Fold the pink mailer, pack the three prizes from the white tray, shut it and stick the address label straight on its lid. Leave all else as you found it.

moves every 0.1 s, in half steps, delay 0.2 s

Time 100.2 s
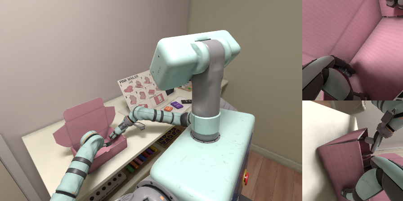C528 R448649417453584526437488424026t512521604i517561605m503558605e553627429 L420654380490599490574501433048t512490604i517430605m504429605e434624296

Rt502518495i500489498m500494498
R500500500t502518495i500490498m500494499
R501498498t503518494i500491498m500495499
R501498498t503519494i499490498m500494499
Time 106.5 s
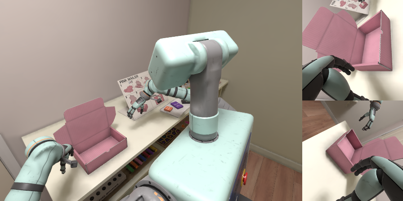C528 R480623439483597516422496438066t512500605i518578606m504578605e573601444 L415625352481598505506507400065t512500604i518422606m504421605e426614263

L478486406503556505500e526488433
R501498502 L480486415503550505500
L483490430503542505500
L491494460501526502500
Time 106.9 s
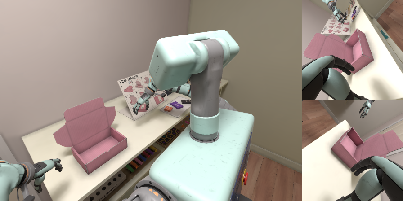C528 R486621444489598514419500441066t512500605i518578606m504578605e577596445 L411622332480597516464509407065t512500604i518422606m504421605e433611244

hold
L501498496
L501498498
hold
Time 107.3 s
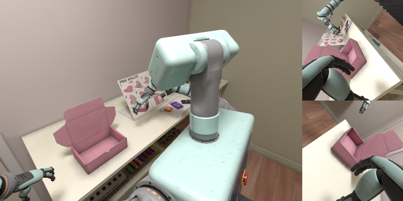C528 R486621444490598514419500441066t512500605i518578606m504578605e577596445 L409621325481596521450509414065t512500604i518422606m504421605e435609239

hold
R503498497
R505498497
hold
R502498499
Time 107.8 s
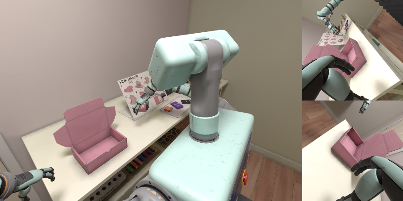C528 R486621444490598514419500441066t512500605i518578606m504578605e577596445 L409621325481596520450509414065t512500604i518422606m504421605e435609239

hold
hold
B500497500
B502487500
B503472499
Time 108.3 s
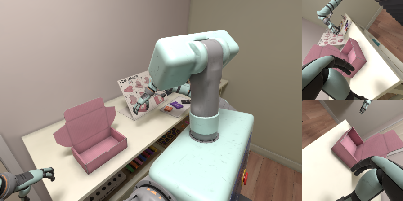C528 R486621444490598514419500441066t512500605i518578606m504578605e578596445 L409621325481596520450509414065t512500604i518422606m504421605e435609239

B505459498
B506449498
B507444498
B507442498
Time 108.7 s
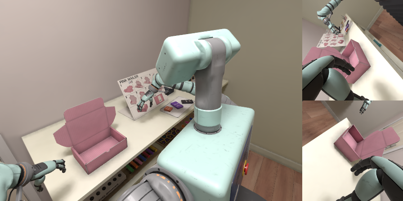C528 R493621456490598515419500442066t512500605i518578606m504578605e584596454 L416621336482596521450509414065t512500604i518422606m504421605e440609249

B506445498
B505452499
B504462499
B503474499
